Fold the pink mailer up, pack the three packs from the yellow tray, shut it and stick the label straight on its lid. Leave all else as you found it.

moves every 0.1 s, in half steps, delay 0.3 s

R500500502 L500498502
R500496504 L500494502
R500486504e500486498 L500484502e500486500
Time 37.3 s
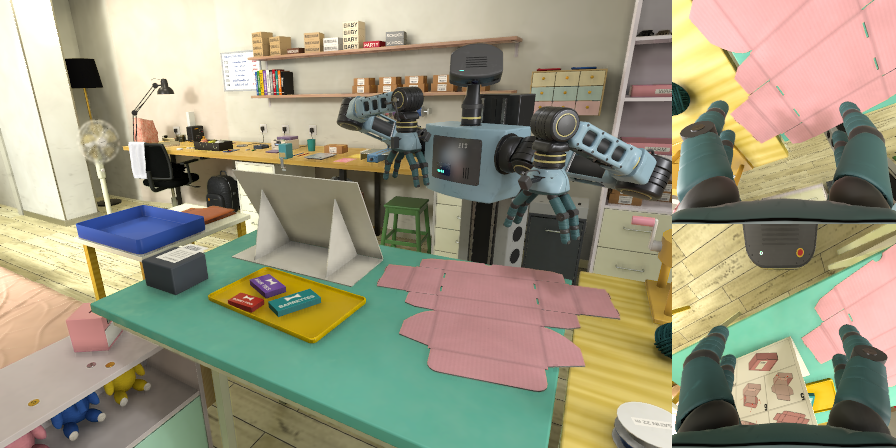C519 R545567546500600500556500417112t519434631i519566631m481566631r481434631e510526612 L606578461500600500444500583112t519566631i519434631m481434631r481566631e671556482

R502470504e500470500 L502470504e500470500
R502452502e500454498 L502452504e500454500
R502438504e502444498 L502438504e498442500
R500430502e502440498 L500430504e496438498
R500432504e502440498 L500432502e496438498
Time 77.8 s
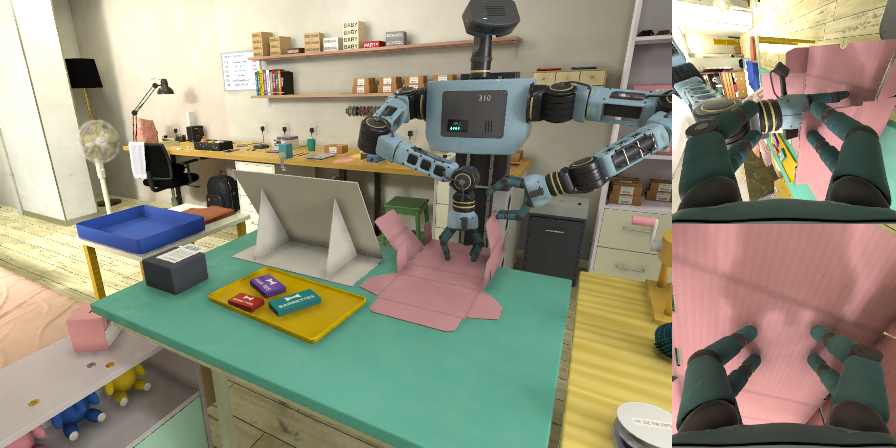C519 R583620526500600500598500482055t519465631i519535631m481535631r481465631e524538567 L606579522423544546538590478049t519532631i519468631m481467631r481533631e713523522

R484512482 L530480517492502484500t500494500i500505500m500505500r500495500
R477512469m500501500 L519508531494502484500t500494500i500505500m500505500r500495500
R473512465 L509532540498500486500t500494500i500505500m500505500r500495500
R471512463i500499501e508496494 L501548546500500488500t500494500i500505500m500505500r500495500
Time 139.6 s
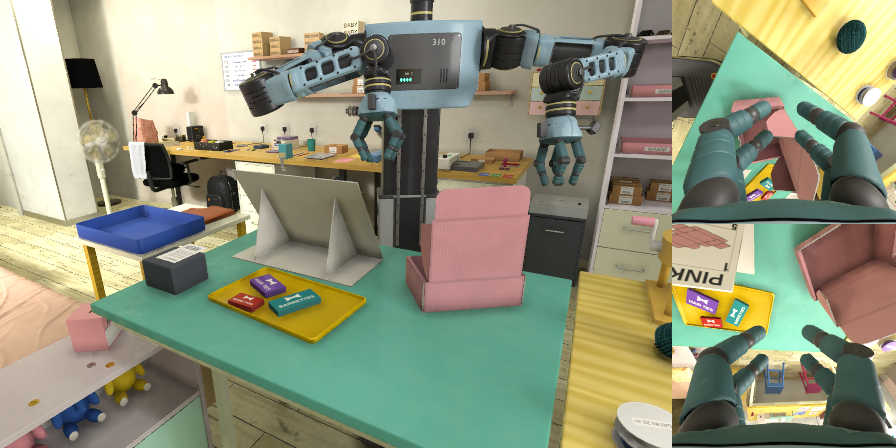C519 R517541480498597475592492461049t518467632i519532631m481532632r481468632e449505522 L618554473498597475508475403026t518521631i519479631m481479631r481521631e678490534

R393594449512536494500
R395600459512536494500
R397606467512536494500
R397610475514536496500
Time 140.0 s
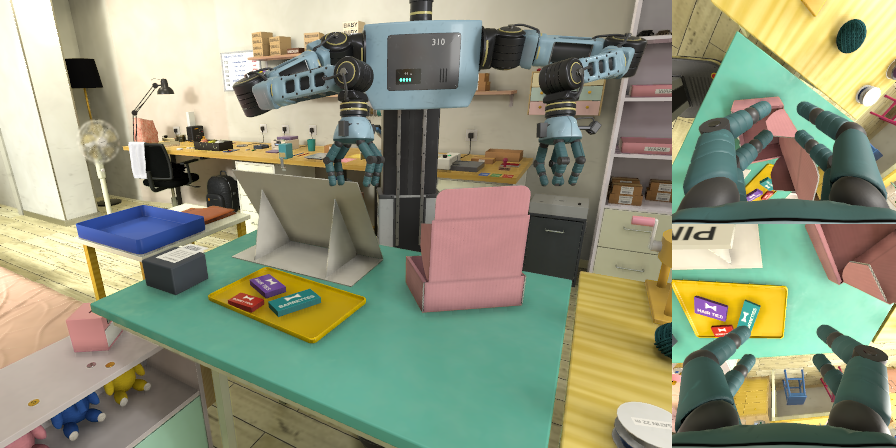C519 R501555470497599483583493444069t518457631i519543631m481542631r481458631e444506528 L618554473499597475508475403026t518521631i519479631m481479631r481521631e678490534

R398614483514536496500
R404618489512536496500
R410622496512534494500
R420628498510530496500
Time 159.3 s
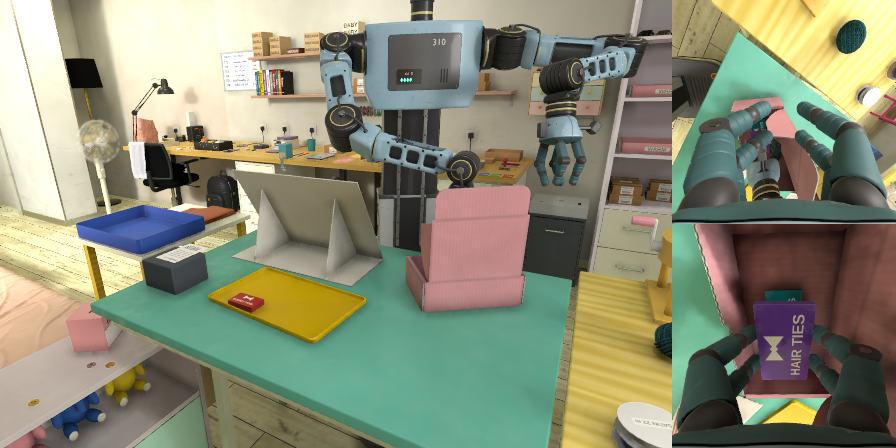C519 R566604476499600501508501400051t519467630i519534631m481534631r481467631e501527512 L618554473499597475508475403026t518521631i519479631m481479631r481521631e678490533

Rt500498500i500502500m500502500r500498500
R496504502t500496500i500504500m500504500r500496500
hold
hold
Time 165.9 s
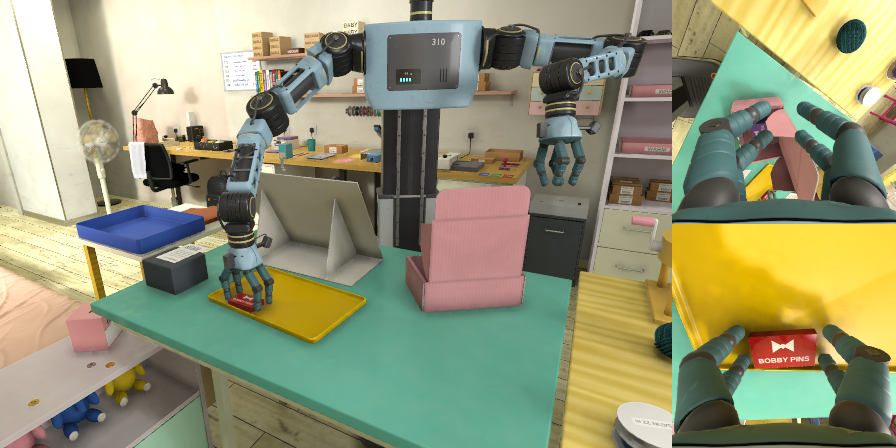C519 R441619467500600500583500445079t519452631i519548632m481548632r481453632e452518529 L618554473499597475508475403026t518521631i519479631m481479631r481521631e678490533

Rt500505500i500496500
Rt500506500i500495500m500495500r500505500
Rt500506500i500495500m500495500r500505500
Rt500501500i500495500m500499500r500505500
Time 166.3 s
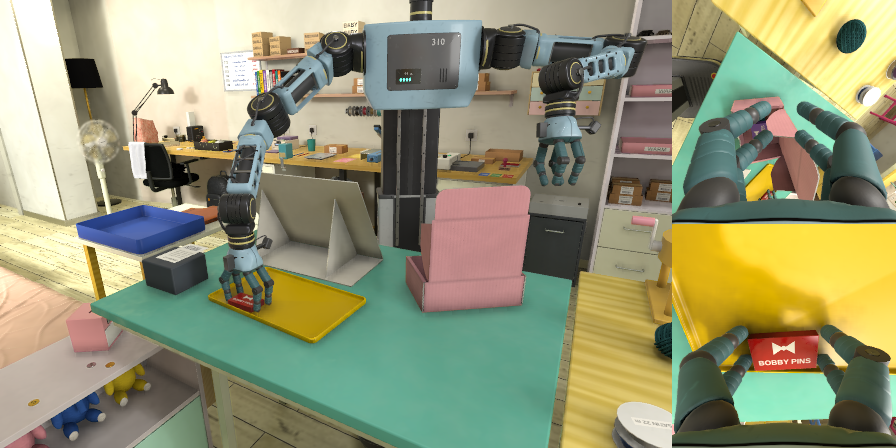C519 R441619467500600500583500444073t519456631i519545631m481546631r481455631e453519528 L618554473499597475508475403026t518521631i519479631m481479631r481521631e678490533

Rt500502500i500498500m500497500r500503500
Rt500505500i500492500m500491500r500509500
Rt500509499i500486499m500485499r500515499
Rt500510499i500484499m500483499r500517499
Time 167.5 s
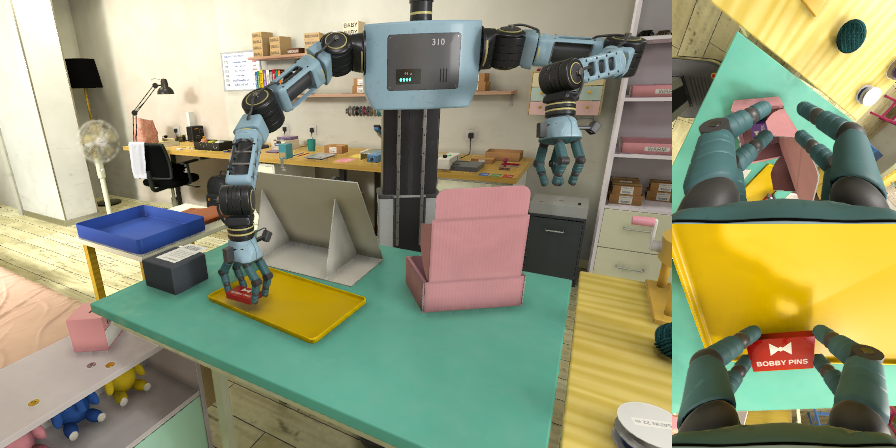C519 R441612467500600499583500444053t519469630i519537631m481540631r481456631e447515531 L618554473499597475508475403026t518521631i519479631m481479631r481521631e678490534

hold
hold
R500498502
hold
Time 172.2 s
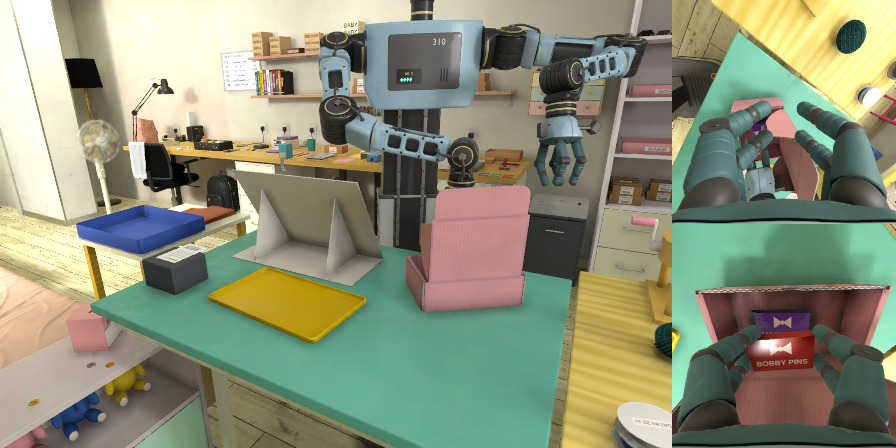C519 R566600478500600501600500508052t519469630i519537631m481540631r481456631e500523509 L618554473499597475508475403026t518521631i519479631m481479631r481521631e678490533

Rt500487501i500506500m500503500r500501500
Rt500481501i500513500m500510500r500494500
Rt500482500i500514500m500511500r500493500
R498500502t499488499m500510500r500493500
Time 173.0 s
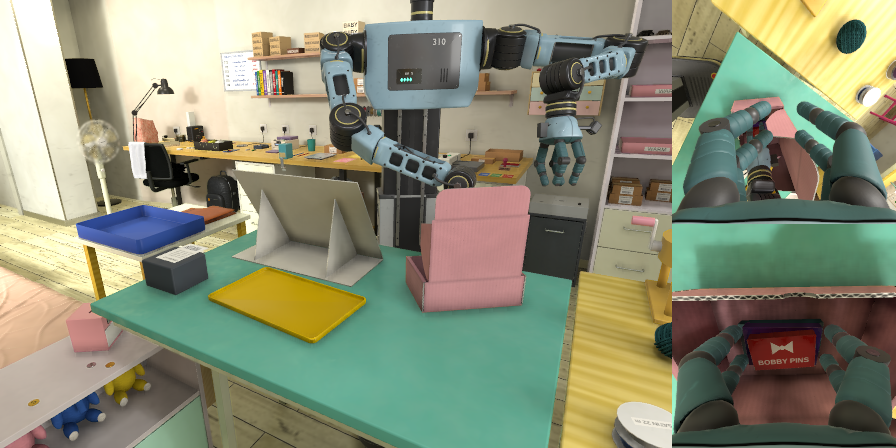C519 R566611478500600500600500508088t519447631i519552632m481552631r481448631e503526512 L618554473499597475508475403026t518521631i519479631m481479631r481521631e678490533

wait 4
R496460504500494500500
R494424506500484500500e463474475
R490414512500472498500e453468473
R486430518500460498500
R483454522500452498500
R481470521500448498500t500506500i500495500m500494500r500505500
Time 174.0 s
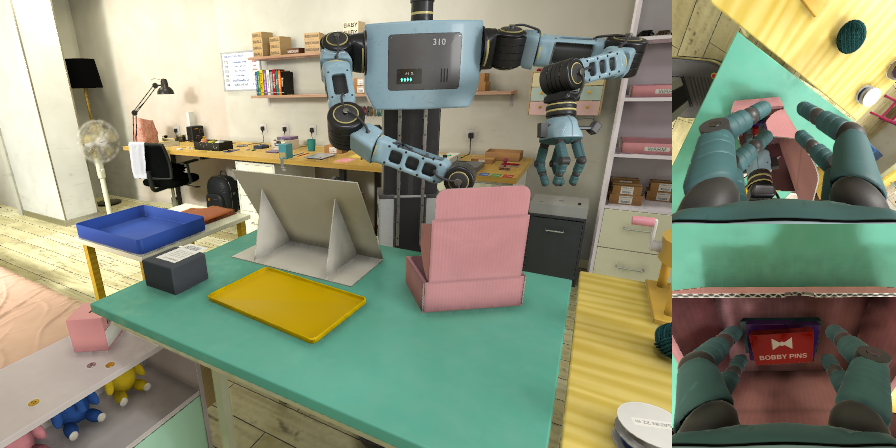C519 R566605479500600500599500513087t519448631i519552632m481552631r481448631e499524510 L618554473498597475508475403026t518521631i519479631m481479631r481521631e678490533

R481480521500446498500t500512500i500489500m500488500r500511500
R481486521500448498500t500512500r500511500 L494498502
R481490521500448498500t500512500i500490500m500489500r500511500 L476492497498500500500
R481490520498450498500t500512500i500489500m500488500r500511500 L454486495496500498500
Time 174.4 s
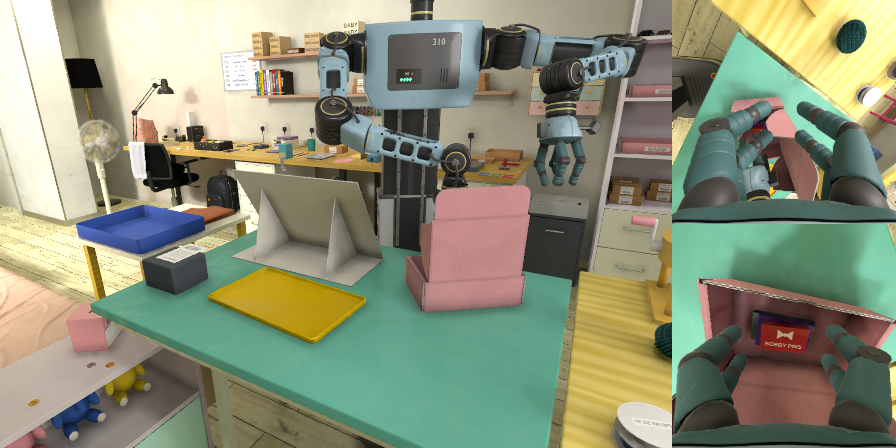C519 R563597481502600499593499536082t519451631i519549632m481549631r481450631e493521508 L618554473499597475508475403026t518521631i519479631m481479631r481521631e678489533

R480490517498452498500t500512500i500489500m500488500r500512500 L438482490492500498500
R478492517498454498500t500512500i500489500m500488500r500512500 L428480490492500498500
R476494515500454498500t500505500i500488500m500490500r500512500 L426480490492500498500
R474494515500454498500t500505500i500494500m500494500r500505500 L426478490492500498500
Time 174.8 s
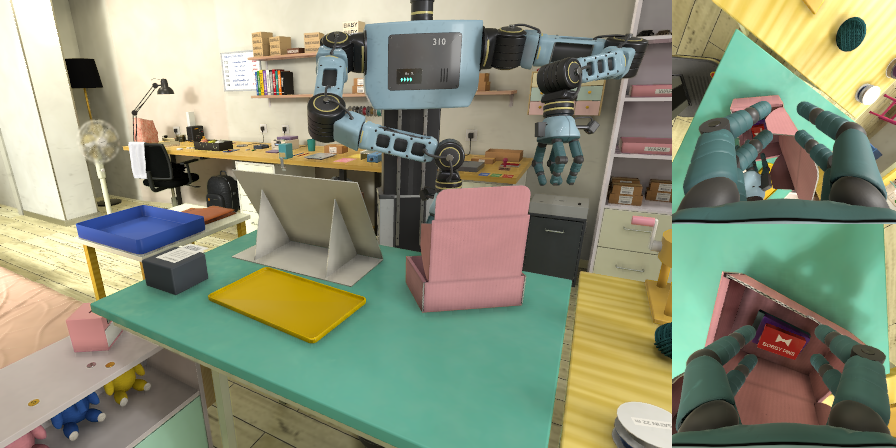C519 R561596484503600500579498561054t519467631i519537632m481535631r481463631e488519507 L615553472499597474508475404026t518521631i519479631m481479631r481521631e676491529

R470494513498452498500i500494500m500496500r500505500 L426478490492500498500
R464496513498452496500t500506499i500492498m500492498r500507498 L426478490492500498500
R454498509496452496500t500501500i500497500m500499500r500502500 L426480490492500498500
R446500507498454496500i500499500 L424480490492500500500
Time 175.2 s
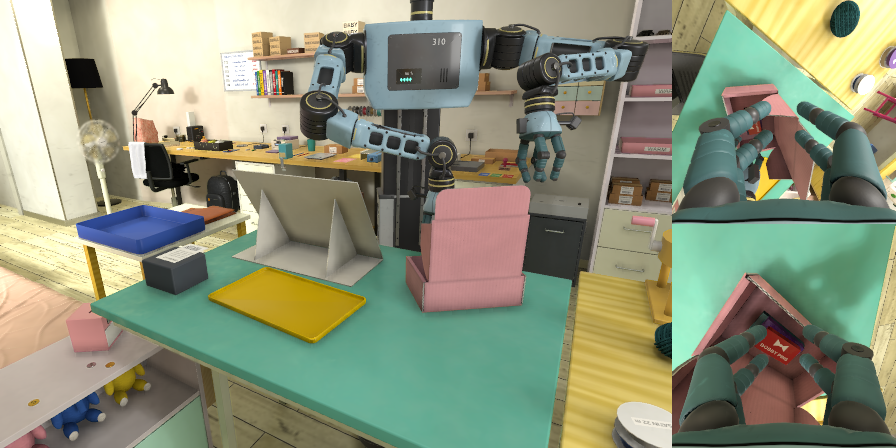C519 R557595486504600500562497578034t519476631i519526632m481525631r481474631e484518507 L604550470500596470508470405026t518521631i519479631m481479631r481521631e670493521

R440502502496454494500 L426480490490498500500
R434502500496454494500t500499500i500501500m500501500 L426478490490498500500
R432502498496454492500 L426478490492500498500
R430502498496454494500 L426478490492500498500
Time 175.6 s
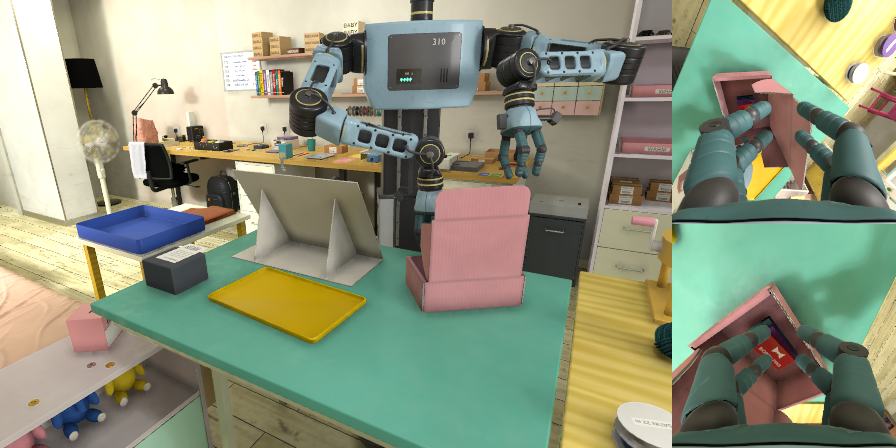C519 R551594488506600500540498592028t519478631i519522631m481523631r481477631e476515508 L593547468501594467508467406026t518521631i519479631m481479631r481521631e662494512

R430504496496454492500 L426480490492500498500
R432504488496454492500 L428482486492500498500
R443506468496458486500 L433488478492500498500
R457510445499464480500e474482507 L439496468492500500500
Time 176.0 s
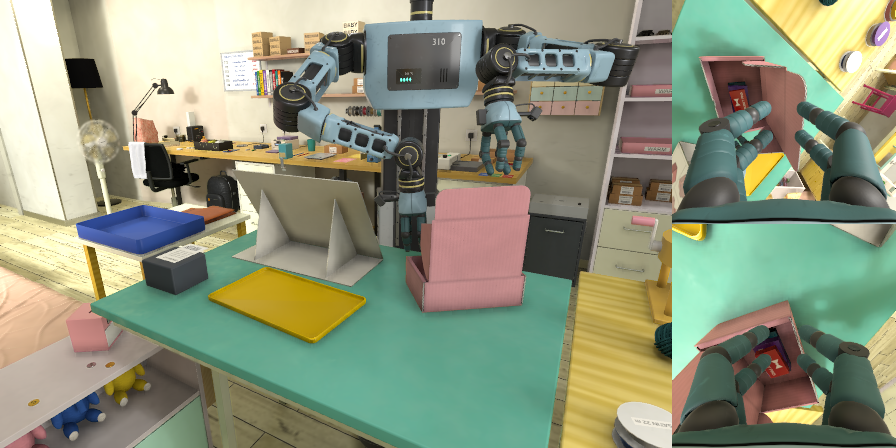C519 R540595487510599500516498599030t519477631i519523631m481523631r481477631e466512511 L581544466502593463508463408026t518521631i519479631m481479631r481521631e653495505

R480512415499478472500 L453510459494500500500e453498477
R501512400501490468500 L469520453
R510508418501496474500 L485518462496500500500
R511504450498500484500
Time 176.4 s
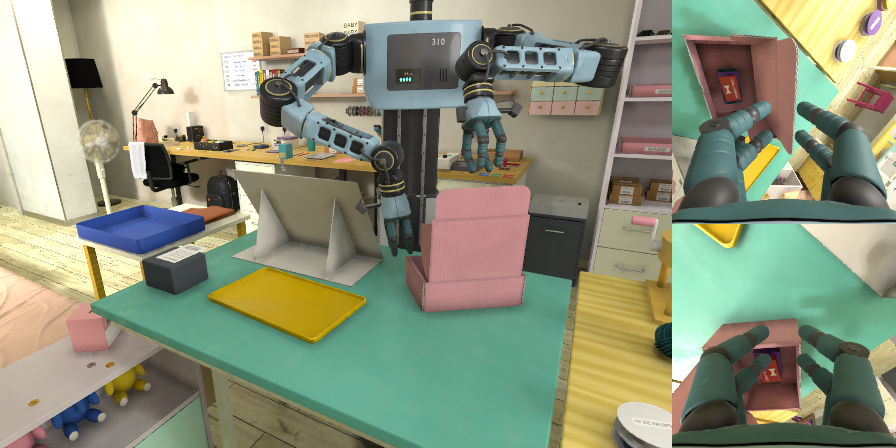C519 R532596482518598502494499600030t519477631i519523631m481523631r481477631e461509513 L571543462504591459508459409026t518521631i519479631m481479631r481521631e643495500

hold
L500500502
hold
hold
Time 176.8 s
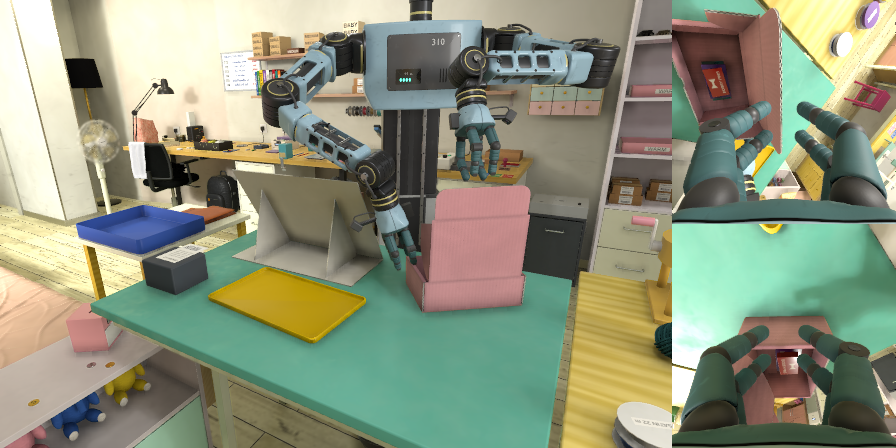C519 R533598470531595503491499600030t519477631i519523631m481523631r481477631e463511512 L568545456504591458508458410026t518521631i519479631m481479631r481521631e640495498

R504516502 L502526500
R508532502 L502550498t500496500i500504500m500504500r500495500
R514544504500498500500 L502566500
R514546504 L502564502m500504500r500495500
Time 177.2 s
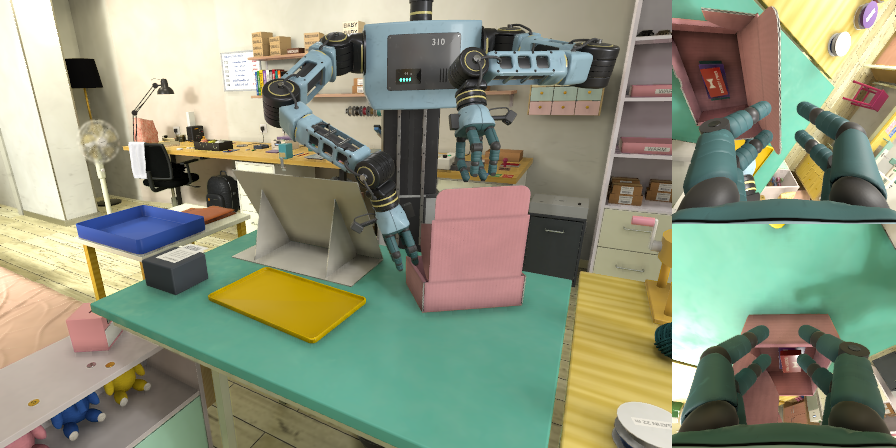C519 R533598470531595502492500600030t519477631i519523631m481523631r481477631e464511512 L568545456504590457508457410026t518521631i519479631m481479631r481521631e640495498

R512536504 L502546504t500496500i500504500m500504500r500496500
Li500504500m500504500
Lt500495499i500508498m500508498r500492497
Lt500497500i500503500m500504500r500496500
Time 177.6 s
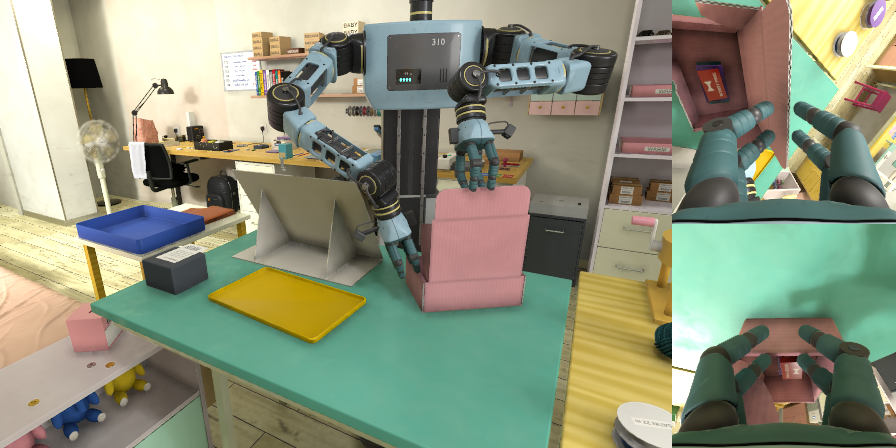C519 R535604469532595503491500600030t519477631i519523631m481523631r481477631e467514512 L568555456504590457508457410018t518517631i519482631m481483631r481516631e640499499

R502516502502500504500 L502502496t500497501i500503501m500504501r500496501
Rm500501502r500500501 Lt500497501i500502501m500503501r500498501
R502516504 Lt500496501i500503501m500504501r500496501
Rm500500502 Lt500495500i500505500m500505500r500495500
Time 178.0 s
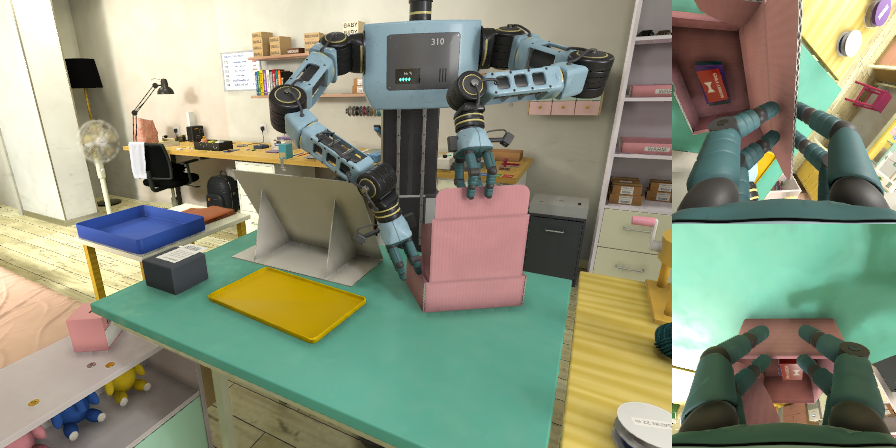C519 R535604470533594502491501600030t519477631i519523631m481523630r481477630e467515512 L568557456504590457508457410008t518512630i519488630m481489630r481511630e639500499

Lt500494500i500505500m500501500r500499500
Rm500500502 Lt500498499i500502499m500503499r500497499
Lt500490495i500514493m500516492r500484492
Rr500500502 Lt500482489i500526484m500528483r500472483
Lt500478486i500532478m500534476r500467477
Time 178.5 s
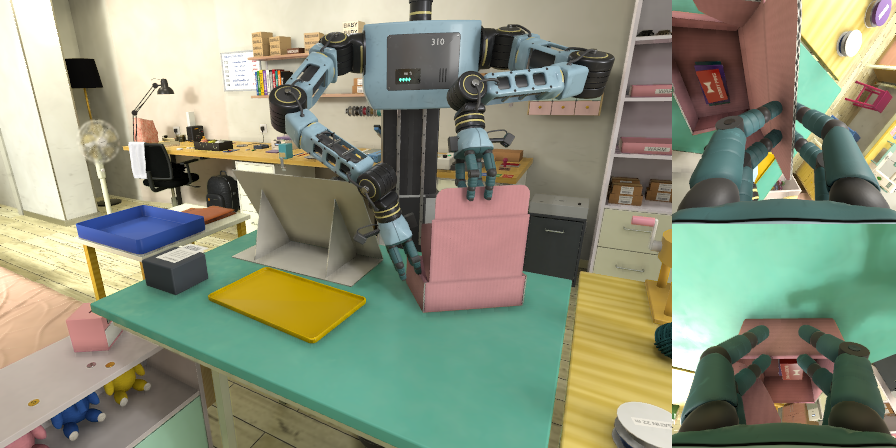C519 R535604470533595503491500600030t519477631i519523631m481523630r481477631e467515512 L568557456504590457508457410001t518508632i519491632m481490632r481509632e640500499

L502500502m500533477
Rm500500502 L500500518492498500500
Rr500499501 L499502536484498500500t500480488i500530480m500532478
L497504550474498497500
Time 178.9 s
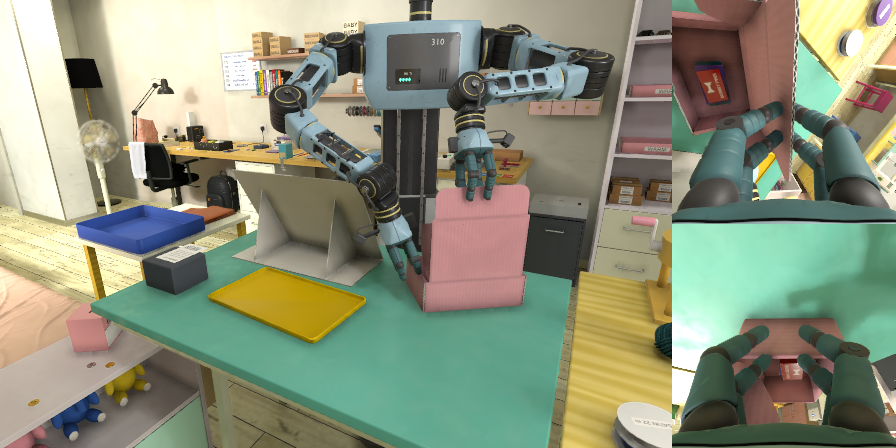C519 R535604469533594503491500600030t519477631i519523631m481523631r481478631e467515512 L568557456504590458507457410000t518506630i519493630m481493631r481506631e640500499

L497508554468500497500
Rr500499501 L499512550462500497500
L499516544458500497500
Rr500499501 L499520536456500497500
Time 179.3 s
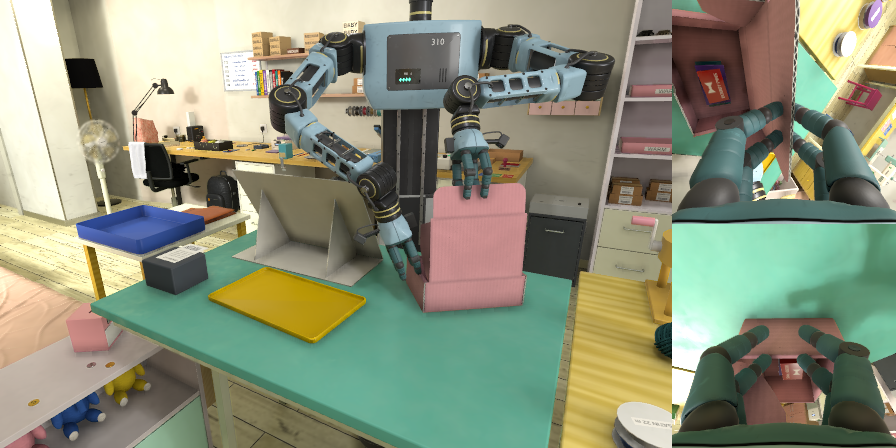C519 R535604469533594503491500600030t519477631i519523631m481523631r481477631e467515512 L568558462505585448507448415000t518506630i519493630m481493631r481506631e640502500

L499526528454498497500
L500536518454498497500
Rm500502502 L502548510454500497500
L502560500460500495500
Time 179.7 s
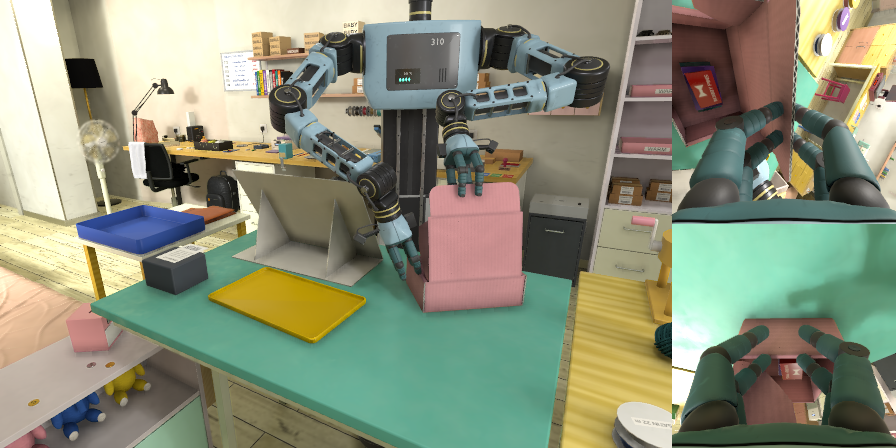C519 R535604470533594503491500600030t519477631i519523631m481522631r481477631e467515512 L567559467506573432506432427000t518506630i519493630m481493630r481506631e639504501

Rm500503501 L502566490468500495500t500483491i500522486m500524485r500475484
Rr500501500 L502558486480500497500t500495498i500509496m500509496r500492497
Rm500504501 L504544486t500503501i500500499m500500499r500503501
L504532488t500506502i500499499m500499499r500505502
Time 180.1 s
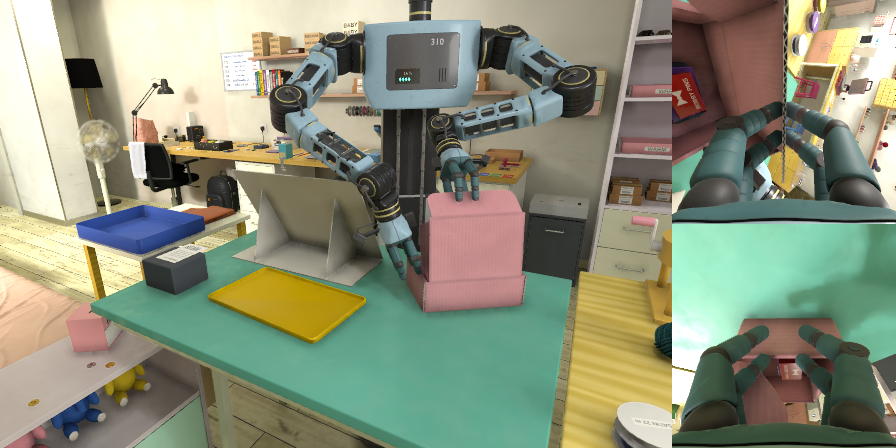C519 R535603470533595503491500600030t519477631i519523631m481521631r481476632e468515512 L567565469508553416505415447000t518505629i519493630m481493631r481505630e634511502

L502530490t500507501i500498498m500497498r500507501
Rm500503502 L502538496510500500500t500516501i500486499m500486499r500517500
L502546496518500500500t500516500i500485500m500485500r500517499
L504550486530500501500t500515500i500489501m500489501r500515499
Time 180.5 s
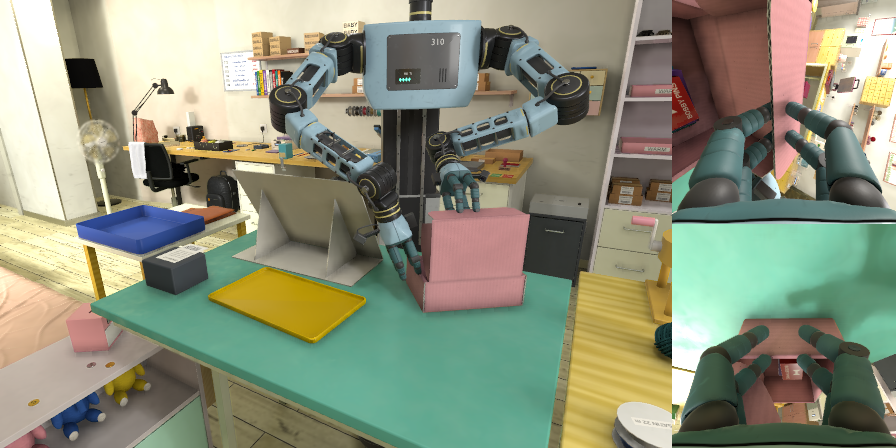C519 R535604470533595503491500600030t519477631i519523631m481523631r481477631e467515512 L567570468507549413505413451004t518510630i519490631m481490631r481510631e632514503

L505548474536500501500m500496500r500508499
L505536474530500503500t500502499i500501500m500502499r500501499
L504522482520500503500t500492499i500508498m500509498r500489498
Lt500489499i500509498m500510498r500486499
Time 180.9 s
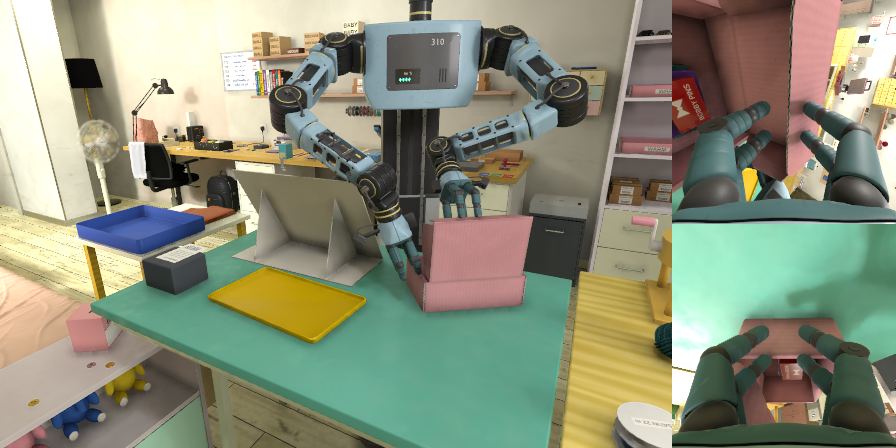C519 R535604470533595503491500600030t519477631i519523631m481523631r481477631e468515512 L567577466507558419505419442037t518530631i519477631m481477631r481530631e633515504

Lt500488499i500509498m500509498r500485498
Lt500491499i500507498m500506498r500490498
Lt500492498i500506498m500505498r500490498
L502502500t500504501i500488502m500487502r500508502
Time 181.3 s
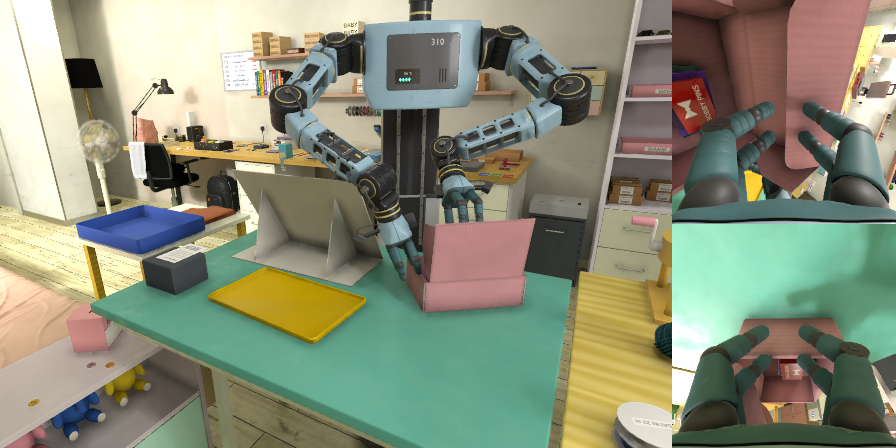C519 R535604470533594503491500600030t519477631i519523631m481523631r481477631e468515512 L567580465507565424506424435023t518523630i519485629m481486629r481520629e634514503

Rr500500501 L511490528510500500500t500517502i500478503m500477503r500519503e514488498
L522474565520500503500t500520502e534482501
Rm500504503 L528448583532500503500t500513500r500517501
L528426581540500503500t500502499r500511500
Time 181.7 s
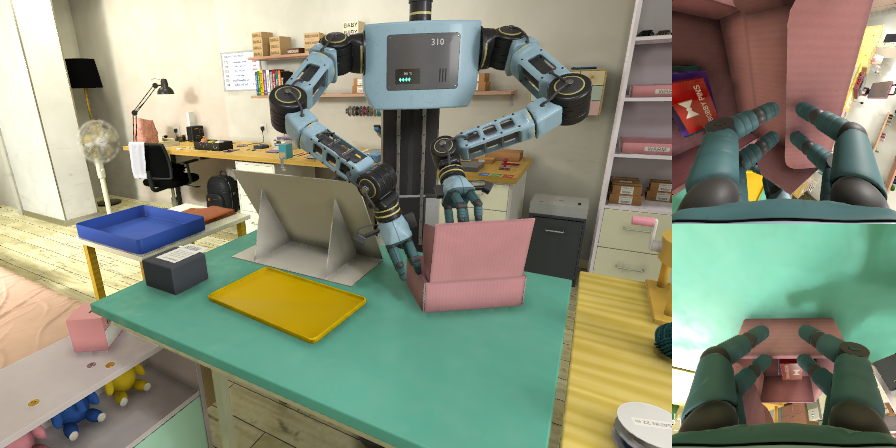C519 R535604470533594503491500600030t519477631i519523631m481523631r481477631e468515512 L567580465507566425506425435030t518525631i519480630m481479630r481521630e634514504

Rr500499502 L521408555546500503500t500497500i500497500r500508500
L513398528550500503500r500504500
Rm500504502r500499501 L508402496552500503500t500498500i500503500m500504500r500497500
L507412466552500503500t500495499i500510499m500510499r500487499
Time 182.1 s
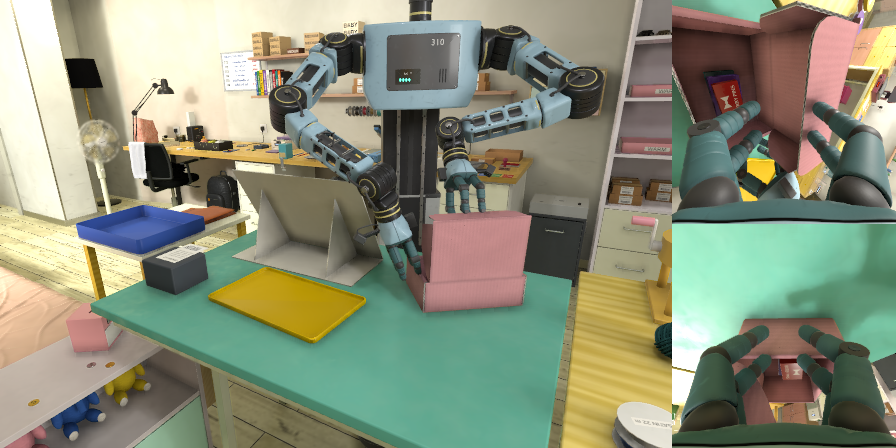C519 R535604470533594503491500600030t519477631i519523631m481523631r481477631e467515512 L571570477505578438507438422053t518536631i519467631m481466631r481538631e642508504

L508432436552500503500t501500500i500499500m500499500r500496500
L508450410552500505500t500501500m500497500r500499500
L509476392550500507500
L509500384548500507500
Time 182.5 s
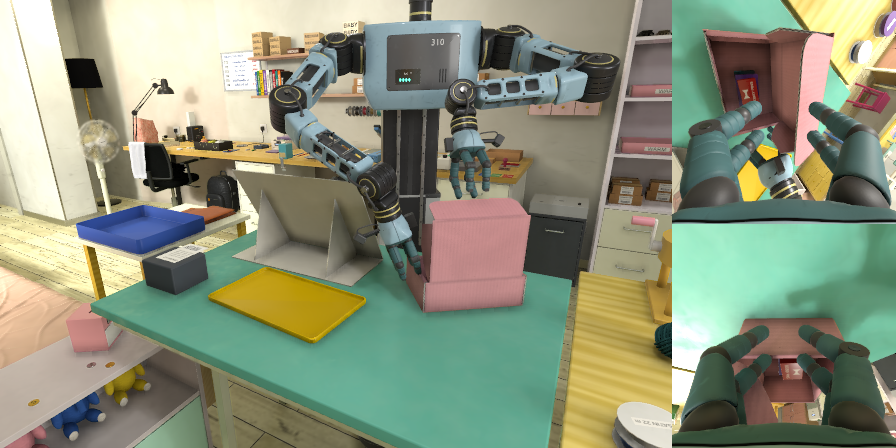C519 R535603469533594503491500600030t519477631i519523631m481523632r481477631e467515512 L572557475504592461508461408044t519532630i519471631m481471631r481532631e646500502

L508510410538500507500
Rm500504501 L506510444
hold
Rr500498501
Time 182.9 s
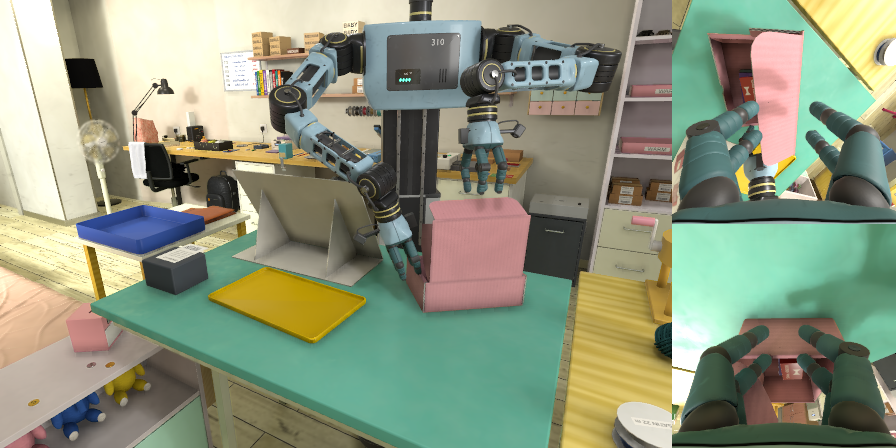C519 R535603469533594503491500600030t519477631i519523631m481523631r481477631e467515512 L573555459502599487509487401052t518534631i519466631m481467631r481534631e641497499

Rr500497501
L502502500
Rm500503502
Rr500497501
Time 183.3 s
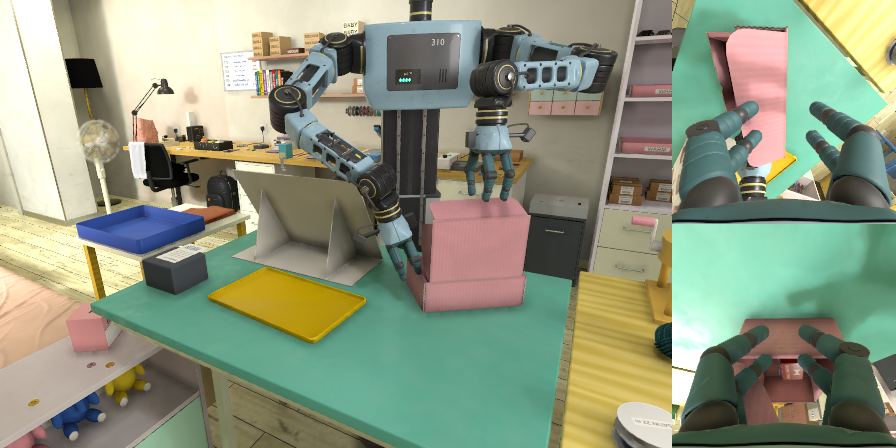C519 R535604469533594503491500600030t519477631i519523631m481524631r481478631e467515512 L573556456500600491509491401052t518534631i519466631m481466631r481534631e640498499

L502502498
L504504496
hold
Rr500497501
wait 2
